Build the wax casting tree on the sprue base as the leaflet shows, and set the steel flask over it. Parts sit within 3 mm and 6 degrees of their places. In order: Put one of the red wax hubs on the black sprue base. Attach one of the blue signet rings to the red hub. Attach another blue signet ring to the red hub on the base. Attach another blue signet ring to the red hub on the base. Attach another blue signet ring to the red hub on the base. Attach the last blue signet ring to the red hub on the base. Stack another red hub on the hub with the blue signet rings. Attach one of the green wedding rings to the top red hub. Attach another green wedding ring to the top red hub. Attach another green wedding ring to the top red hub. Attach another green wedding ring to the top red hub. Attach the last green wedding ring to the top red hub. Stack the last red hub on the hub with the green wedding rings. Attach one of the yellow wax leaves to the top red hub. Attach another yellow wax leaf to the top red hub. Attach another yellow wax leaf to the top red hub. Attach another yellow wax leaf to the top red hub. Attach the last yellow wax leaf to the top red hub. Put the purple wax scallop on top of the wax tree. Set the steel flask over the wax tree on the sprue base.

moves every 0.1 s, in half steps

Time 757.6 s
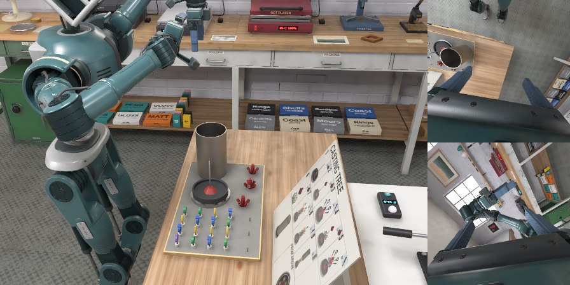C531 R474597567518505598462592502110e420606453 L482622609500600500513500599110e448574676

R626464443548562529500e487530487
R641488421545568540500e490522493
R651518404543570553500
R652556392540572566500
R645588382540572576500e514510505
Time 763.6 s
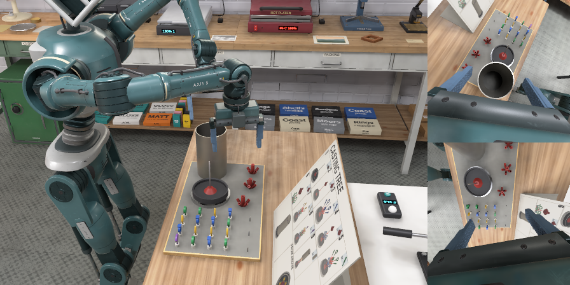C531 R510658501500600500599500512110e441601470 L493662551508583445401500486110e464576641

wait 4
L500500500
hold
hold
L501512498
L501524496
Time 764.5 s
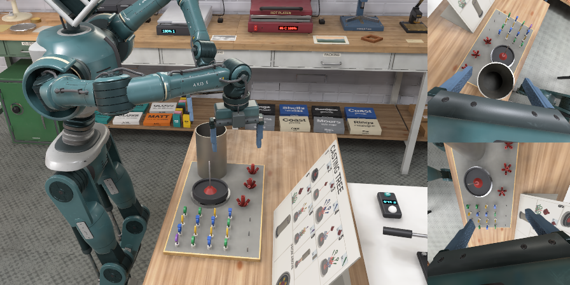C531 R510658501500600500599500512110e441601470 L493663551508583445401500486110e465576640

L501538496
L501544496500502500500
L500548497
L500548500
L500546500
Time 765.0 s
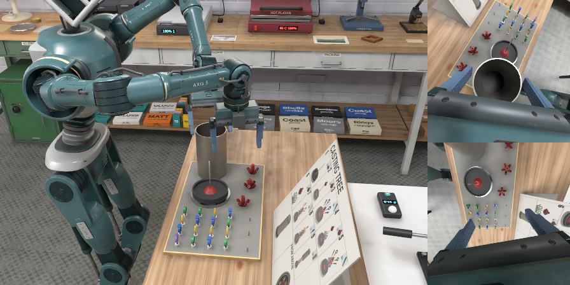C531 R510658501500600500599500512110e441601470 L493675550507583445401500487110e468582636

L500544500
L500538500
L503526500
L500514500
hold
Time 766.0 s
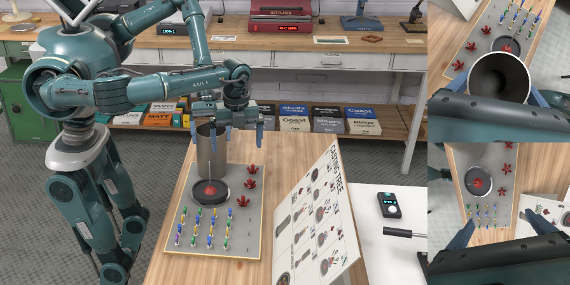C531 R510658501500600500599500512110e441601470 L492682550507583444401500487099e471586633

hold
hold
R503522502500500500460 L502490504
R507546508502500501460 L503480510
R509574512502500501460 L506470525
R512592514500500500460e522538511 L508464546
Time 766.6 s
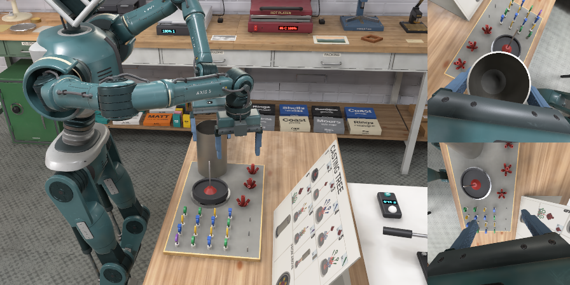C531 R512667502500600501599500512091e443605471 L493680552507583445401500487099e470585637

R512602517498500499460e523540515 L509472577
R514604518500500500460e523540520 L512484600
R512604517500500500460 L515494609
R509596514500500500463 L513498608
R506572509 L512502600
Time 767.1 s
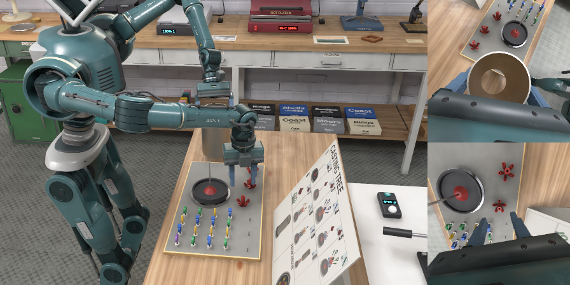C531 R515692506499600500599501512050e450617476 L496677574507583445401500487099e466586662

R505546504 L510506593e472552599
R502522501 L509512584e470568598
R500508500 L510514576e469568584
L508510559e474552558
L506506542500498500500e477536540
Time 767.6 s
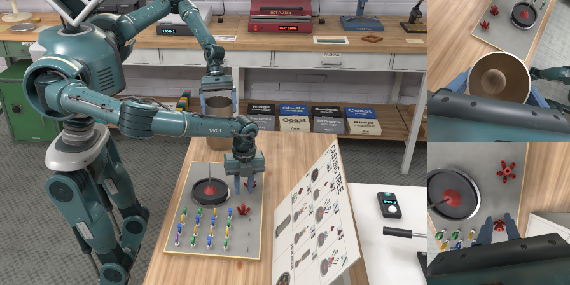C531 R516701507499600500599501512027e451620477 L499681598507583445401500487099e458601685

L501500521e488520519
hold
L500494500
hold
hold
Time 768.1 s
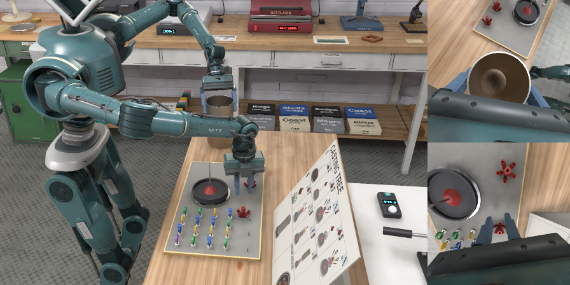C531 R515701507499600500599501512027e451620477 L499682601507583445401500487099e457603687

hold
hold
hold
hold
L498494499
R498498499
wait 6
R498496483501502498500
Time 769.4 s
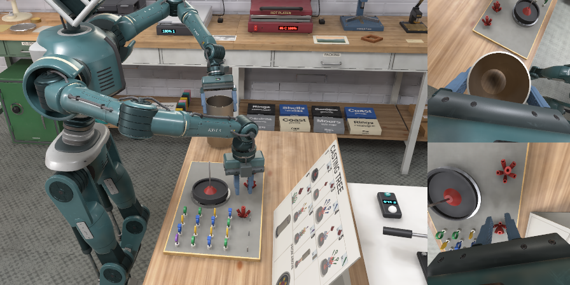C531 R515701507499600500599501512027e451620477 L499682600507583445401500487099e457603687

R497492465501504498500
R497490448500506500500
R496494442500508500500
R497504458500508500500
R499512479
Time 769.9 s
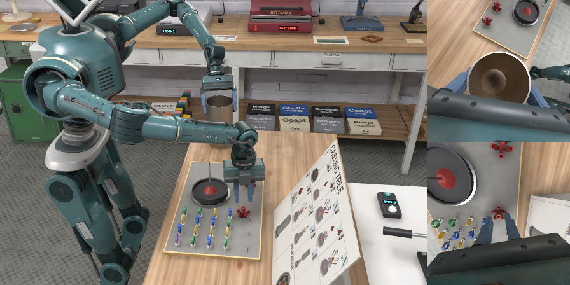C531 R515699495500600501600500506027e447621472 L499682600507583445401500487099e457603687

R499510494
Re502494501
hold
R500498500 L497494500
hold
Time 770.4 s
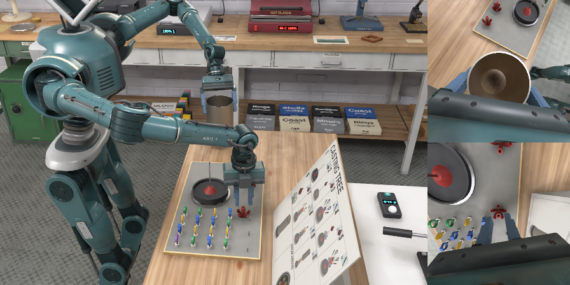C531 R515701495500600500600500506027e447620472 L499682600507583445401500487099e457603687

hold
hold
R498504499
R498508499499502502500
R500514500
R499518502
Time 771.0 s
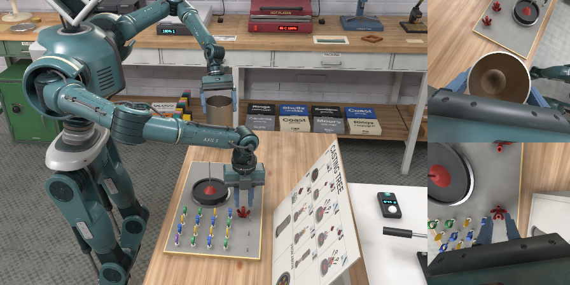C531 R515702494499600500600501505027e448622473 L499682600507583445401500487099e457603687

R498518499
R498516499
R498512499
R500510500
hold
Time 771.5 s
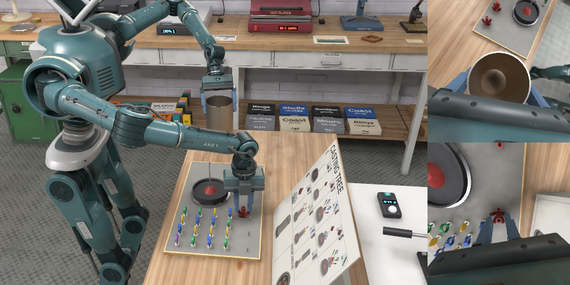C531 R515707494499600500600501505027e448624474 L499682600507583445401500487099e457603687

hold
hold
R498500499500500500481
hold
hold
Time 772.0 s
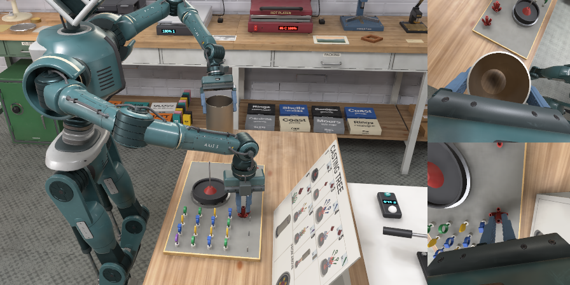C531 R515707494499600500600501505011e448624474 L499682600507583445401500487099e457603687

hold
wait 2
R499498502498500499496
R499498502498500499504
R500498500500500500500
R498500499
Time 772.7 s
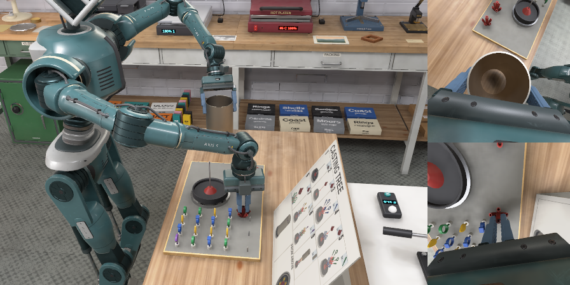C531 R515707494499600499600501505011e448624474 L499682600507583445401500487099e457603687

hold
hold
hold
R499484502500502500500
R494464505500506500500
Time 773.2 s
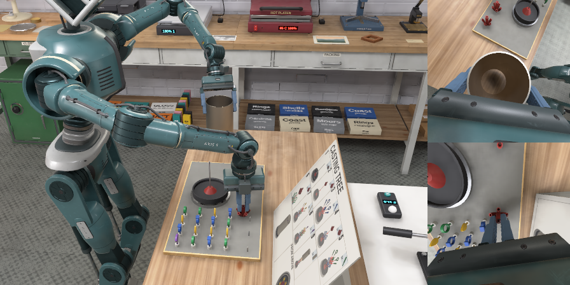C531 R514706495499600500600501504011e448623473 L499682600507583445401500487099e457603687

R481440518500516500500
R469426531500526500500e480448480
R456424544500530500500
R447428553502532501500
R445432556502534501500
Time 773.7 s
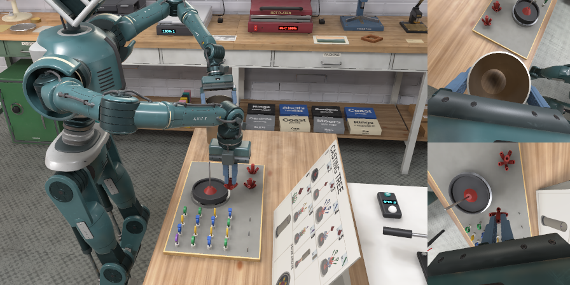C531 R504686505500600500598500479011e443612468 L499682600507583445401500487099e457603687

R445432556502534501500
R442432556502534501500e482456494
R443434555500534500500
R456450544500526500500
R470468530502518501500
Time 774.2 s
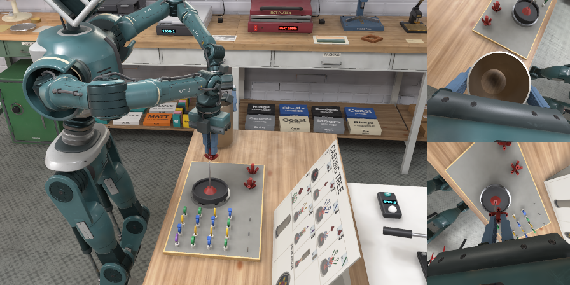C531 R492672518501600499589499454011e438602467 L499682600507583445401500487099e457603687

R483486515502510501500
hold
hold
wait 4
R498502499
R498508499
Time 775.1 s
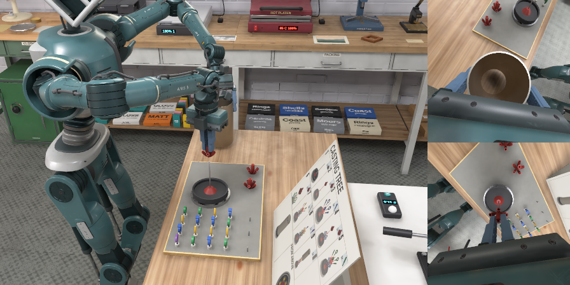C531 R490670519500600500587500450011e438601467 L499682600507583445401500487099e457603687

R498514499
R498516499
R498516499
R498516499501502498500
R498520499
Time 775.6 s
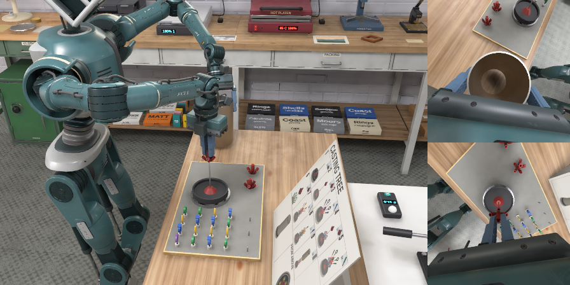C531 R490675519501600500586500450011e438603466 L499682600507583445401500487099e457603687

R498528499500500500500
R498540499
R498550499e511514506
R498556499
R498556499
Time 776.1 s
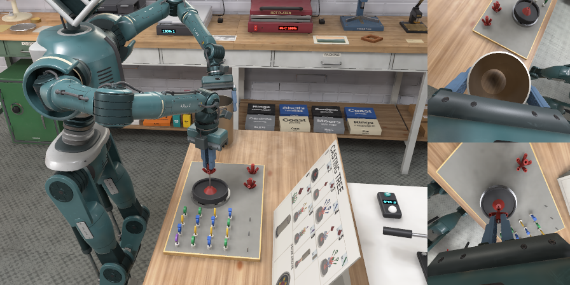C531 R490685519500600500587500450011e440607467 L499682600507583445401500487099e457603687

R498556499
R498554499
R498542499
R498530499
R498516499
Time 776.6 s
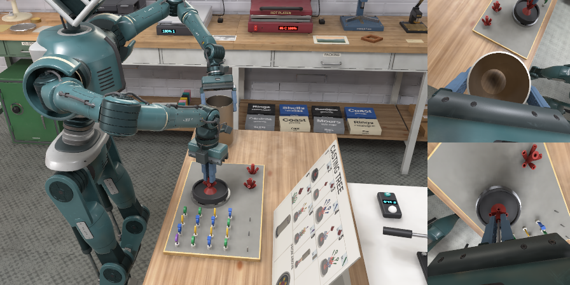C531 R490698519500600500587500450011e443613468 L499682600507583445401500487099e457603687

R498508499
hold
hold
R498502499500500500511
hold
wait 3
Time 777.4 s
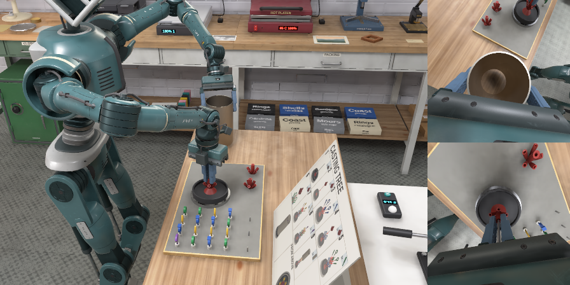C531 R490699519500600500587500450015e443614468 L499682600507583445401500487099e457603687

hold
R500498500
hold
hold
hold
R500488500
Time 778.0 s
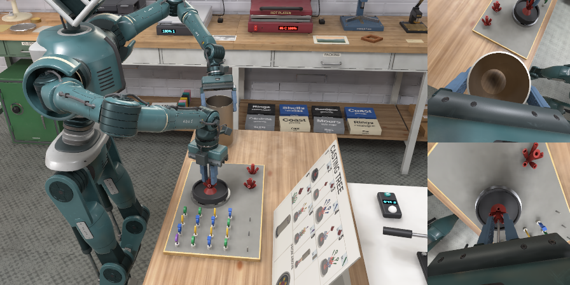C531 R490699519500600500587500450022e443614468 L499682600507583445401500487099e457603687

R498476499
R499468492501498498500e487480490
R500470477503494500503
R504486448507484498500
R509506419510476497500
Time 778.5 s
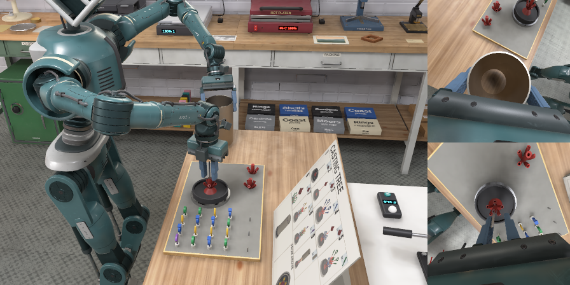C531 R491693514501600503589500455025e438611464 L499682600507583445401500487099e457603687

R508518400511472496500
R506520399511470496500e449520461
R507522402511468496500e457518470
R506522409511470496500
R505522431508476496500
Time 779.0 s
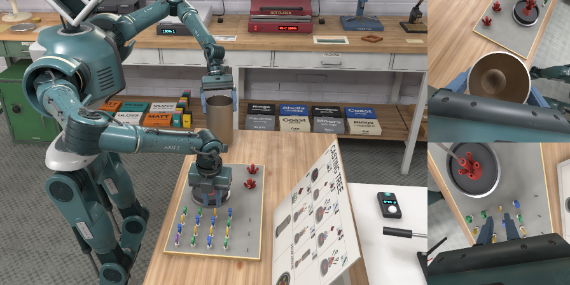C531 R493698488502599514598501481025e425617454 L499682600507583445401500487099e457603687

R502520461507484498500
R501512483
hold
hold
hold
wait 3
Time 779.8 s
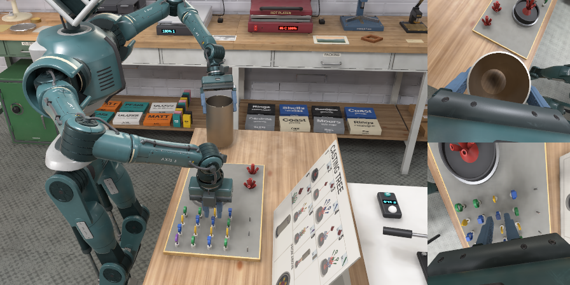C531 R493701483502598518599500487025e424619453 L499682600507583445401500487099e457603687

R499506502
R497512500499498502500
R497520500
R497522500
R498520499
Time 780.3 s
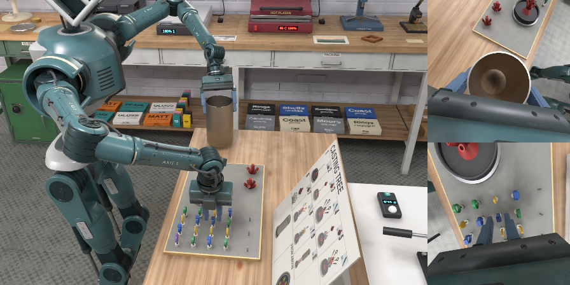C531 R493705483501599517599501488025e425621454 L499682600507583445401500487099e457603687

R498514499
hold
hold
R500498500500500500482
hold
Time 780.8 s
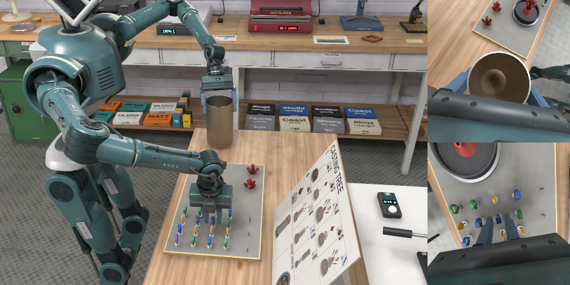C531 R493707483501599517599501488021e426622454 L499682600507583445401500487099e457603687

hold
hold
hold
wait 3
R500492500
R499482502
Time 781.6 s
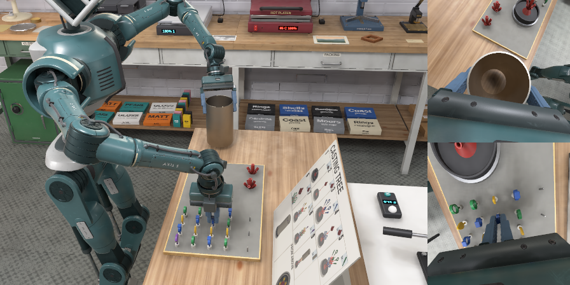C531 R493705483501599517599501488009e426621454 L499682600507583445401500487099e457603687

R500466507496492505500
R502452514496484509500e520474513
R506446522495476516500
R505448529493472520500
R506462545493468520500
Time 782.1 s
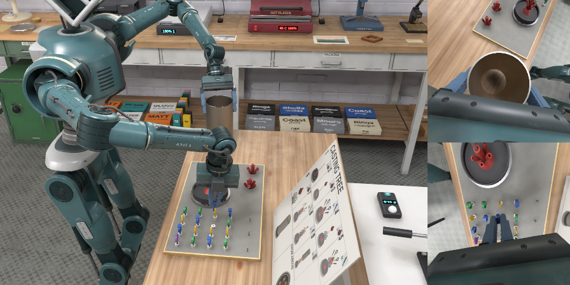C531 R494693488486598511599513507009e432616458 L499682600507583445401500487099e457603687

R506478555493468520500
R504490564493470520500
R505494569493470520500
R505496569491468521500e561498572
R506496568493468520500e560502576
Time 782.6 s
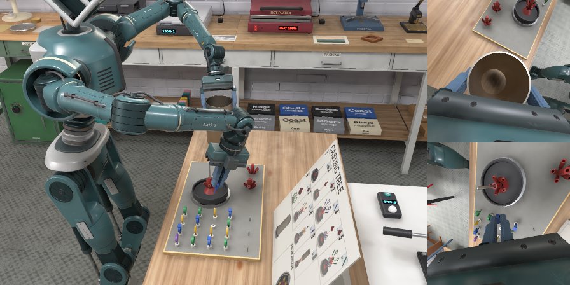C531 R496691506467594497589532533009e448615474 L499682600507583445401500487099e457603687

R506494568493470520500e552504577
R506496568493470520500 L500492500498500499500
R508496569493470520500
R507496566493470520500
R504500554493470520500 L499494502
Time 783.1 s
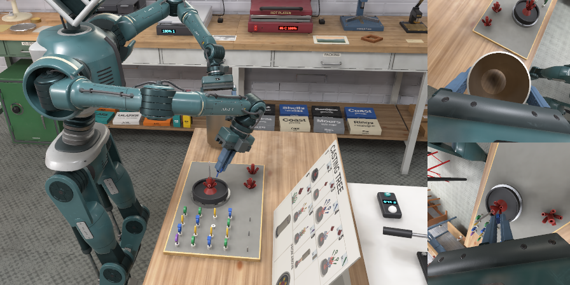C531 R498689524453586480569550553009e461618496 L499682600507583444401500487099e457603687

R499510537494472518500
R495516516496478512500
R492518501497486508500
R494510495
R497504498499498502500
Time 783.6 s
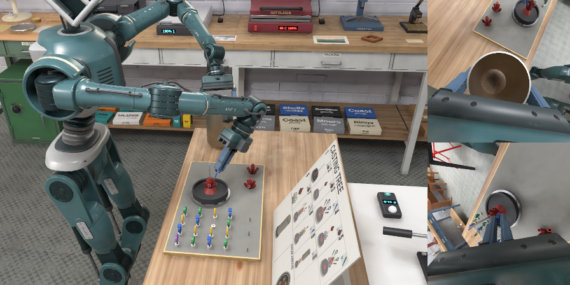C531 R497693527449581471556557560009e463623507 L499682600507583445401500487099e457603687

hold
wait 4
R498500499
R497502498499498502500
R497504498
R495504496
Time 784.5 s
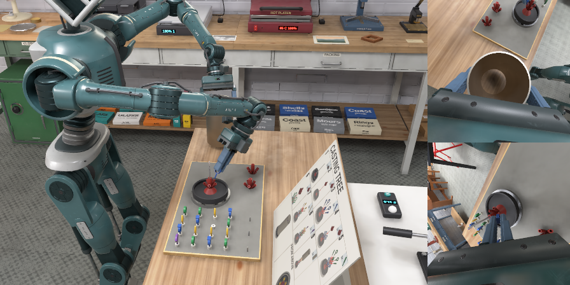C531 R497693526448580469555558560009e463624507 L499682600507583445401500487099e457603687

R495506496
R495506496
R495506496499500502500
R496506495496500505500
R497506498496500505500
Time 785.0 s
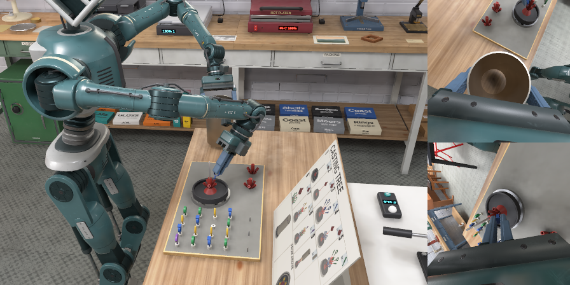C531 R496695525447579469554560559009e463625507 L499682600507583445401500487099e457603687

R497506500496500505500
R498504499
hold
hold
hold
